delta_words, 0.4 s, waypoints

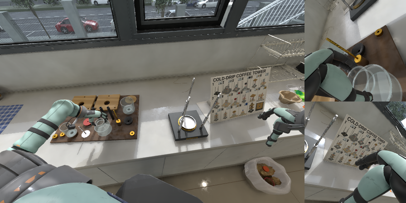R 353 338 187, 0 100 0, 38 0 93, 81, tips 13 -10 103, 18 89 104, 3 90 105. L -313 577 371, 0 100 0, -88 1 -47, 45, tips 13 -10 105, 18 -67 105, 3 -67 105. Base. Head 22 45. Camera 1455, -1 74 68, 100 2 0

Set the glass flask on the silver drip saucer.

R right 0 tipaway 0 L up 14 near 1 cw 1 tipright 1 close 14t502473495i499518497m501511498 B500500500
